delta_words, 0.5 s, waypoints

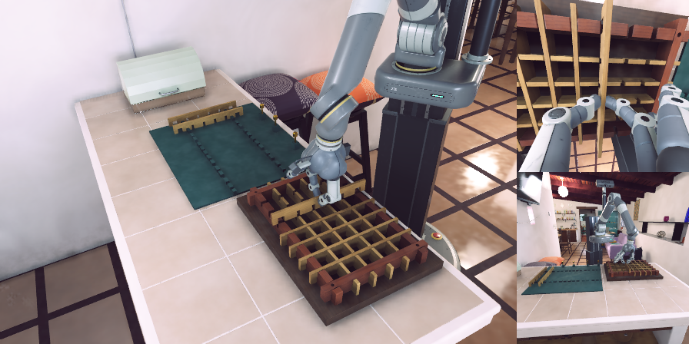R 120 694 856, -7 99 13, -44 -15 89, 2, tips 0 -14 175, 30 106 172, 0 11 177, -30 95 176. Base. Camera 794, -4 58 81, 100 6 0

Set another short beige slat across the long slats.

R left 1 down 21 near 1 tipaway 0 close 2t500518491i500503498m500472485r500500500 B500500500
